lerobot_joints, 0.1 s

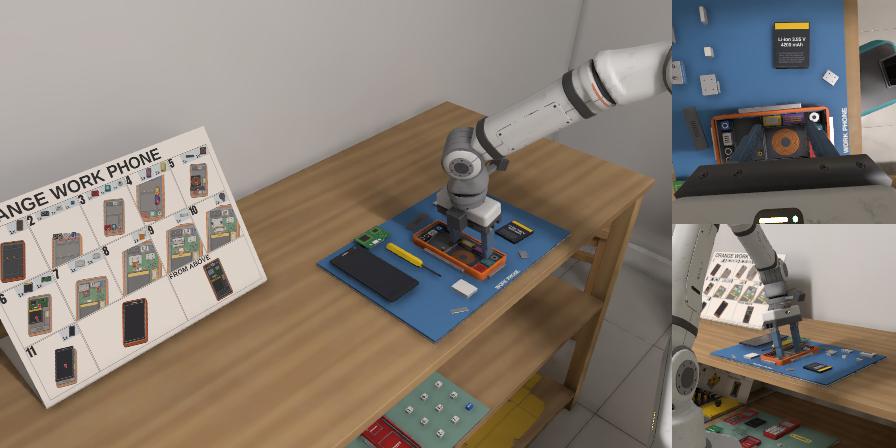R joints -1 25 106 -16 56 119, 548 -45 33, -9 -23 -97, -95 31 1, 64. Torso joints 347. Camera 306 948 775, 39 -72 -58, -88 -47 0
{"j1.pos": -0.9, "j2.pos": 25.1, "j3.pos": 105.9, "j4.pos": -16.4, "j5.pos": 55.7, "j6.pos": 118.8, "grip.pos": 58, "t1.pos": 347.4}

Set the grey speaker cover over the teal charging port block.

{"j1.pos": -0.9, "j2.pos": 24.8, "j3.pos": 105.7, "j4.pos": -16.3, "j5.pos": 56.2, "j6.pos": 118.7, "grip.pos": 58, "t1.pos": 347.4}
